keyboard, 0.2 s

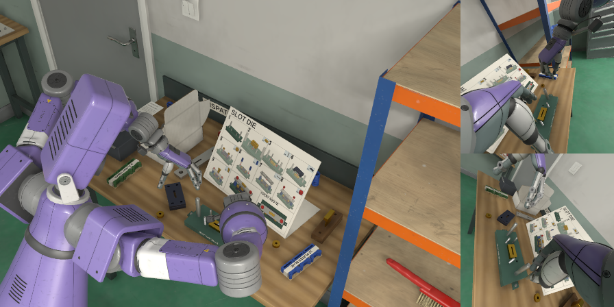R 14 1210 1031, 12 99 5, -10 -3 99, 1, tips 16 39 124, 24 54 125, 6 56 125, -10 41 64. L -168 1157 1135, -5 97 -23, -100 -6 -4, 96, tips 15 12 123, 21 -106 124, 4 -106 125, -13 -107 122. Base. Camera 1398, 0 67 74, 100 1 0

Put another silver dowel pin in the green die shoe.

R> a7 f2 s5 i6 e2 j2 x1
